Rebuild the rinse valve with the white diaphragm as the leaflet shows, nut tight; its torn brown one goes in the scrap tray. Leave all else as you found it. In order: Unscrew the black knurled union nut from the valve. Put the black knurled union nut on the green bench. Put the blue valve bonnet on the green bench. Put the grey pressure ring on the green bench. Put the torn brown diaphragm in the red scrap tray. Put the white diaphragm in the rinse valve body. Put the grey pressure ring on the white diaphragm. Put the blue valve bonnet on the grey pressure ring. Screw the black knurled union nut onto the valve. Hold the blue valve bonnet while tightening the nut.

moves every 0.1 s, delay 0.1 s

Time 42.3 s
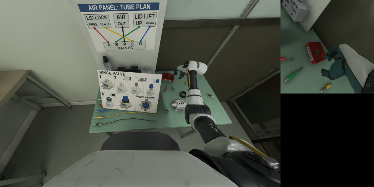C556 R580650394504599514454489588033t515523624i524571625m506571625r490540566l478539559e567611291

R537499459495484500500
R537499460495485500500
R537498460495485501500
R537499460495485501500
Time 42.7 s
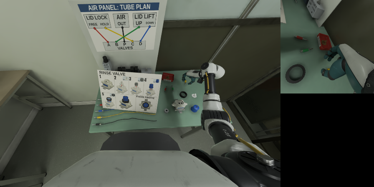C556 R595650378502600508436495577033t515523624i524571625m506571625r490540566l478539559e583609284

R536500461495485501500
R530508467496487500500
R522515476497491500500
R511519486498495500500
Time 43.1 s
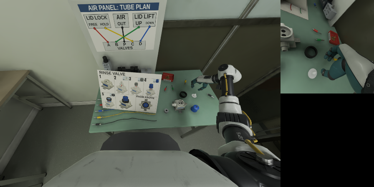C556 R609652363500600502422499562033t515523624i524571625m506571625r490540566l478539559e593603279

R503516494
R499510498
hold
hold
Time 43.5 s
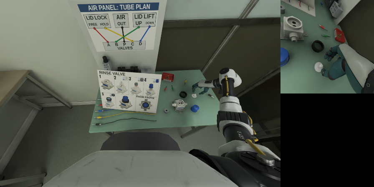C556 R613659360500600500419500559033t515523624i524571625m506571625r490540566l478539559e593602280

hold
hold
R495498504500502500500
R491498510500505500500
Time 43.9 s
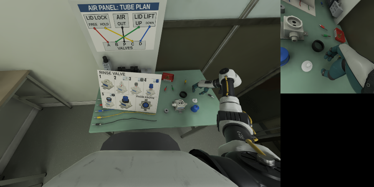C556 R613659360500600500419500559033t515523624i524571625m506571625r490540566l478539559e593602280

R484498519500509500500
R480498524500512500500
R478497528500513500500
R480498526500512499500
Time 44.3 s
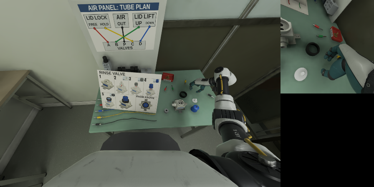C556 R607659367500600500426500567033t515523624i524571625m506571625r490540566l478539559e589603284

R484498520500509499500
R489498512500506500500
R494497506501504500500
hold
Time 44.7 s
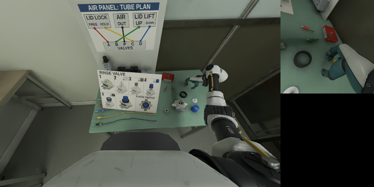C556 R601659375500600499436500577033t515523624i524571625m506571625r490540566l478539559e583604288

hold
hold
R502498490500497500500
R505498479500494500500
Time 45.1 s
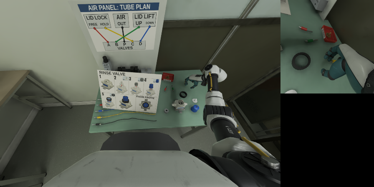C556 R601659376500600500437500578033t515523624i524571625m506571625r490540566l478539559e582604288

R511498465500491500500
R514498455500489500500
R516498449500487500500
R514498452500487500500
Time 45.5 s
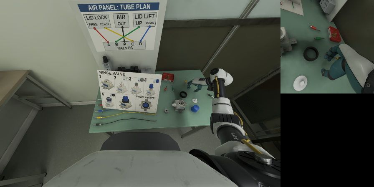C556 R605659364500600500429500570033t515523624i524571625m506571625r490540566l478539559e591607277

R511498462500490500500
R507499474499493501500
R503499486499496501500
hold
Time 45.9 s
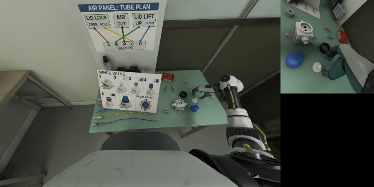C556 R610659349500600500419500559033t515523624i524571625m506571625r490540566l478539559e600606264

hold
hold
hold
hold
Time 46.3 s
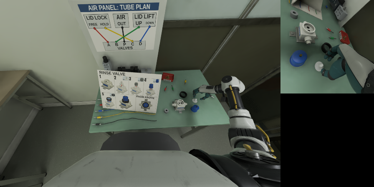C556 R611659348500600500419500558033t515523624i524571625m506571625r490540566l478539559e601606263

R499498500
hold
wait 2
R498504499t500505500i500495500m500496500
R498510499
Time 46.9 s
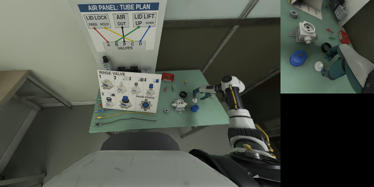C556 R611659348500600500419500558033t515523624i524571625m506571625r490540566l478539559e601606264

R498514499i500494500m500496500
R499515500t500504500i500494500m500496500
R499512500i500494500m500496500
R499507499t500504500i500494500m500496500
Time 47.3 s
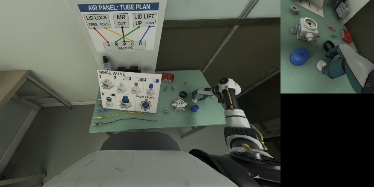C556 R610666348500600500419500558020t515529624i524563626m506565625r490540566l478539559e598607265

Rt500504500i500494500m500496500
R499499499t500504500i500494500m500496500
Rt500504500i500494499m500496500
Rt500504500i500494499m500496500
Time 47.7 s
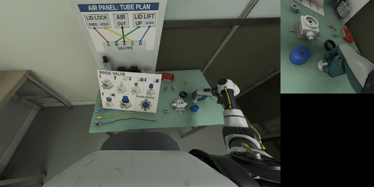C556 R610667348500600500419500558010t515533624i524556626m506560625r490540566l478539559e597608266

Rt500499500i499498500m500496500
R499497499t500499500i499500500m500496500
R499492499m500495500
R499484499t500504499i500498499m500500499
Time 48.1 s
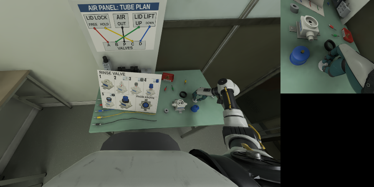C556 R610667348500600500419500558007t515533625i524553625m506556625r490540566l478539559e597608266

R499473499t501509498i499496499m500499499r500500499l501500499
R499464499t501510497i499495498m500499498r500500497l501500497
R499457499t501508498i499496499m500497498
R497455499m500496498r500500497l500500497
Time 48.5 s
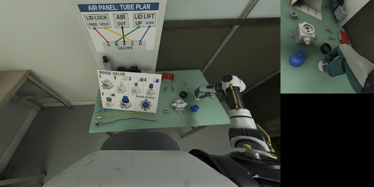C556 R610656348500600500419500558003t515536624i524552625m506556625r490540564l479539557e601605263

R491456497500499499500i499496499r500500497
R482461494499497497500i499495498l500500498
R466474490496493494500r500500497l501501498
R453487486494490491500
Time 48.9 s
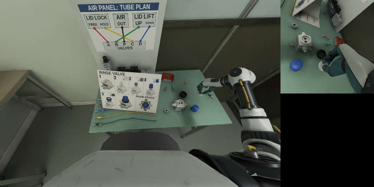C556 R606640346504600499417504556003t515535624i524551625m506556625r490540560l479540555e607599260

R446497485494489490500t501509497r500501497l500501498
R444498484494489489500t501510497m499495498
R447500485494490490500t501511497i498495498l500501498
R453501487495491491500r499501499
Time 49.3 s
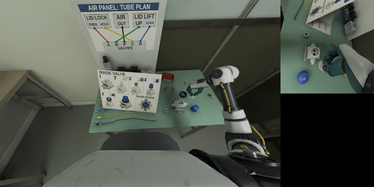C556 R585638340519598493411520542002t515536624i524551625m506556625r490541557l479541552e599609261

R465505490496494494500m500494498l500501499
R479508494t501509497r500501499
R490506497t500507498m500495498r500502499
R497502498t500506498i499496499m500496498
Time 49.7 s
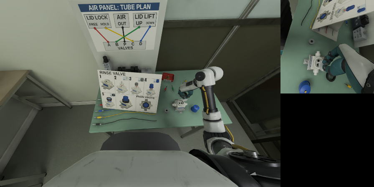C556 R574641336526596490410528534002t515537624i523551625m506556625r490542556l478542551e583620264

hold
hold
Ri500497499
hold
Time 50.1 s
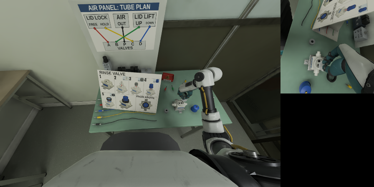C556 R573641336526596490410528534002t515536624i523551625m506556625r490543556l478542551e582621264

hold
R498498501
hold
hold
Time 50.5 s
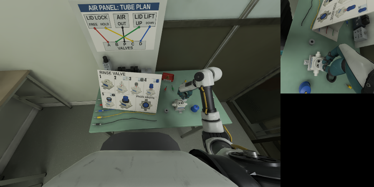C556 R573641336526596490410528534002t515536624i524551625m506556625r490543556l478542551e582621264

hold
R499504499t500508498i498496499m500495498
R499509498
R498514498t500509497i499496498
R498516498m500494498
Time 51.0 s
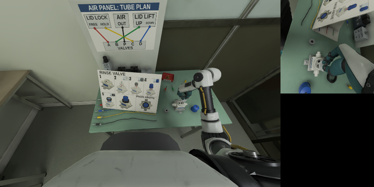C556 R573643336526596490410528534002t515536624i523550626m506556625r490543556l478542551e581622264

R498515499t501509497
R498512499m500494497
R498507499
R499505499
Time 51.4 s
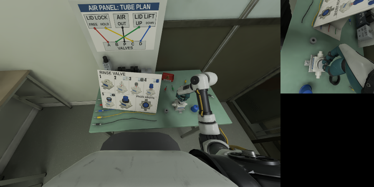C556 R573650336526596490410528534002t515536624i524550625m506556626r490543556l478542551e579624262

R499504500
R498504500
R497503500t500510497i498496499
R496502500501500500500m499494497
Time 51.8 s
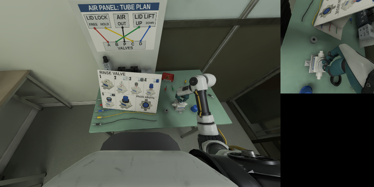C556 R573652336526596490410528534002t515536624i524550625m507556625r490543556l478542551e577624261

R497501500501500502500i498495498
R498500500502500504500
R500500500503500507500
R502501499504500510500
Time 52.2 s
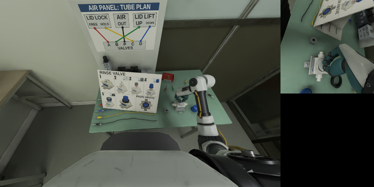C556 R572653336523597491410525535001t515536624i523550625m506556625r490543556l478542551e578624260

R504502498505500512500t501509498i499496499
R504502497505500512500t501507498i500497499m500495498
R504501497504500511500
R502501498504500509500t500507498
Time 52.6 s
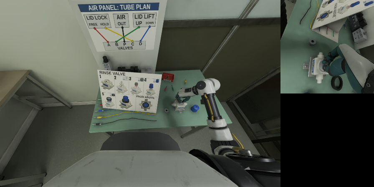C556 R573655336509600497407509536002t515536624i523550625m506556625r490543556l478542551e589619254

R501500499
R500499500501500502500
hold
Rt500508498
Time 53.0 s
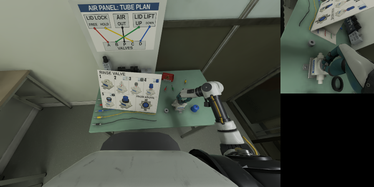C556 R573655336500600500407500536002t515536624i524550625m506555625r490543556l478542551e595616251

hold
Rt500504499i499499500m500497499
Rt500500499i500499500m500499500
R498498500t500498500i500502500m500502500
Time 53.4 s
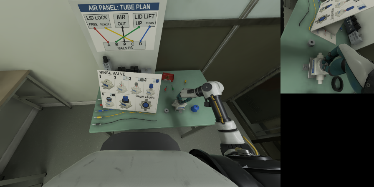C556 R573655336500600500407500536002t515536625i524550625m506556625r490543556l478542551e595616251

Rt500496500i500504500m500504500
Rt500490500i502514500m500511500r500499502l500499501
R499498499t500480500i501526500m500523499r500500504l500500503
R499493499t500481500i501525500m500519500r500499503l500499503
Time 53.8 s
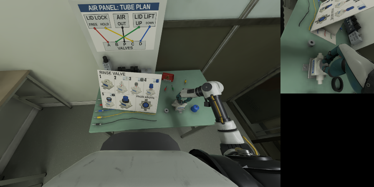C556 R573655336500600500407500536012t515531625i524555625m506561626r490543556l478542551e595616251

R499485499t500488500i499517500m500513500r500498506l501498506
R492479497i498507500
R479477492r500501503l500500503
R464482485r500500502l500500502
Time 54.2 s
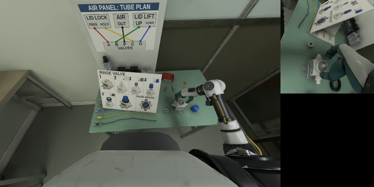C556 R572650335500600500407500536053t515513625i524580625m506581625r490540563l479540557e597614251

R454490481r500500502
R453502480
R457513482r500499501
R468524487
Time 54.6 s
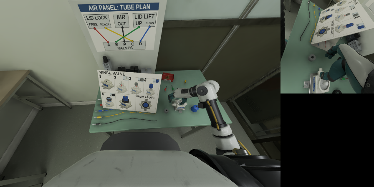C556 R556646328500600501407500536054t515512625i523581625m506581625r490541565l479540559e589621247

R481533493
R491534497
R496527498
R497516499
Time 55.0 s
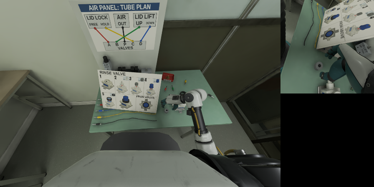C556 R548659324500600500407500536054t515512625i523581625m506581625r490540566l479540559e573630242

R498506500
R498501500
hold
hold
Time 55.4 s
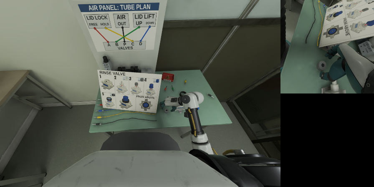C556 R547663324500600500407500536054t515512625i523581625m506581625r490540566l479540559e570631241

R499504500t500506500i500494500m500494500
R499510499t500512500i500488500m500488500
R499511499t500512500i500488500m500488500
R500508499t500511500i500488500m500488500
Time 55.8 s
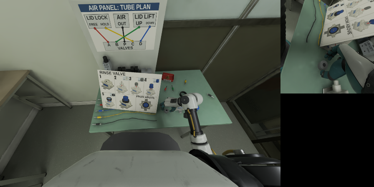C556 R547666324500600500407500536037t515520625i523572626m506573626r490540566l479540559e569632241

R499504500t500504500i500494500m500495500
Ri500498500m500495500
Rt501504499i500498499m500499499
Rt501510497i500496498m500498498r500501498l500500498
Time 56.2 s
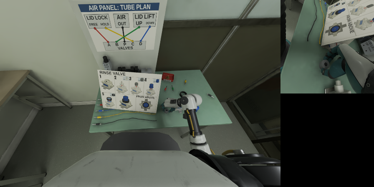C556 R547668324500600500407500536026t515525625i524566626m506565626r490540566l479540559e568632240

Rt501511497i499495498m500498498r500500497
Ri499495499m500497499r500500497l501500497
R499499500i499493499m500496499r500500497
R499498500m500495499r500500497l501501498
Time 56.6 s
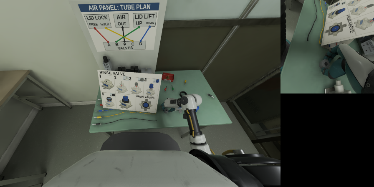C556 R547668324500600500407500536024t515527624i524566625m506566625r490540563l479540557e568632240

R499493500r500500497l500500498
R499486500
R499476500t502510498r500501497l500500498
R500467500
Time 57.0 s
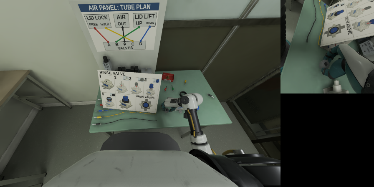C556 R547665324500600500407500536024t515526624i524566626m506565625r490540560l479540554e569632240

R500461500r500501498l500501498
R502459502
R511463507m500497499r499501498l500501498
R523472512
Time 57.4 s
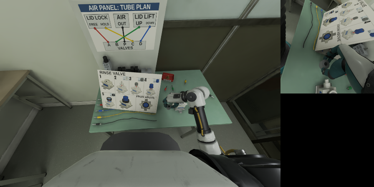C556 R548649324500600501407500536024t515526624i524566626m506565625r490541557l478541552e577628244

R536483517t501512497i499493498r499501499l500501499
R542493520r500502499
R543499520
R539501519m500496498r500501500
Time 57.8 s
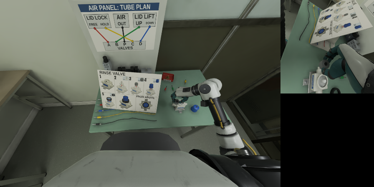C556 R563644331500600500407500536024t515527624i524566626m506565625r490543556l478542551e594617249

R527505513
R516508508
R505506503
hold
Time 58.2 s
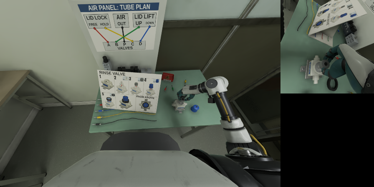C556 R573647336500600500407500536024t515527624i524565626m506565625r490543556l478542551e599612252

R499499499
hold
hold
hold
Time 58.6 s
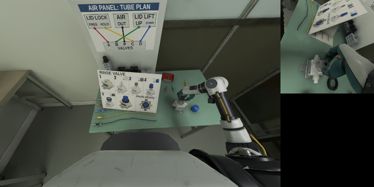C556 R574647336500600500407500536024t515527624i524565626m506565625r490543556l478542551e599612252

R499501500
R499503500
R499504500
R499503500
R499503500t503511497m500496499
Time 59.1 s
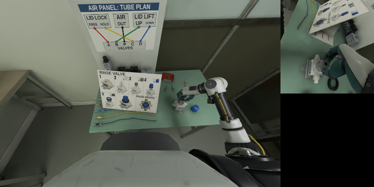C556 R574648336500600500407500536024t515527624i524565626m506565625r490543556l478542551e598613252

R499503500
R499504500
R499506499
R499508499
